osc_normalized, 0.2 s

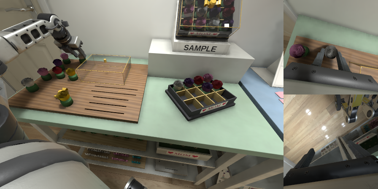R 221 -360 93, 0 0 -100, 0 100 0, 110. L 462 683 64, 46 21 -87, 42 -91 0, 39. Base. Head 32 42. Camera 110 44 343, 62 39 -68, 53 -85 0

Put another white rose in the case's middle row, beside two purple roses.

[0.000, 0.000, 0.000, 0.000, 0.000, 0.000, -1.00, -0.008, -0.005, 0.087, 0.000, 0.000, 0.000, 0.46, 0.000, 0.000, 0.000, 0.000, 0.000]
